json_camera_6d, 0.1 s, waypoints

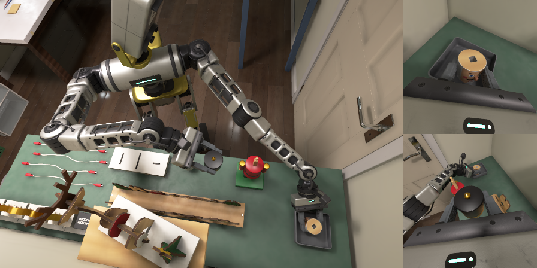R 39 83 674, 84 44 32, -33 87 -36, 56. L 400 334 807, 15 98 12, -99 15 5, 51. Base. Camera 941, -10 -41 -91
{"right": {"position": [0.039, 0.083, 0.674], "rotation": [0.435, -0.200, -0.878, -0.325, 0.874, -0.360], "gripper": 0.056}, "left": {"position": [0.400, 0.334, 0.807], "rotation": [-0.028, 0.121, -0.992, -0.988, 0.148, 0.046], "gripper": 0.051}, "base": [0.000, 0.000, 0.000]}

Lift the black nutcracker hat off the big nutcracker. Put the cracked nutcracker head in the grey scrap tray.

{"right": {"position": [0.039, 0.083, 0.674], "rotation": [0.431, -0.206, -0.878, -0.319, 0.876, -0.362], "gripper": 0.042}, "left": {"position": [0.399, 0.334, 0.807], "rotation": [-0.029, 0.121, -0.992, -0.988, 0.148, 0.047], "gripper": 0.036}, "base": [0.000, 0.000, 0.000]}
